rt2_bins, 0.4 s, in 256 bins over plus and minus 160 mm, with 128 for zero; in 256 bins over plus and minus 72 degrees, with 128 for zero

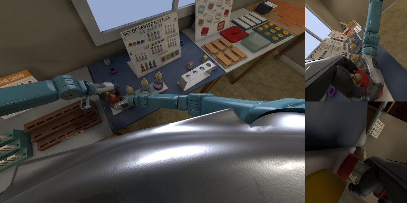R 437 155 61, 79 55 -27, -57 82 0, 14, tips 15 29 123, 21 63 123, 4 52 123. L 405 131 135, 0 0 -100, -50 86 0, 47, tips 15 -14 124, 22 -76 126, 4 -75 125. Base. Camera 95 -15 646, 41 -10 -91, -25 -97 0

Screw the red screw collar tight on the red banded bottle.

0 128 128 128 128 128 128 255 128 128 128 128 128 128 128 128 128 128 129 128 128 128 82 169 128 128 128 128 128 128 128 128 128 128 128 128
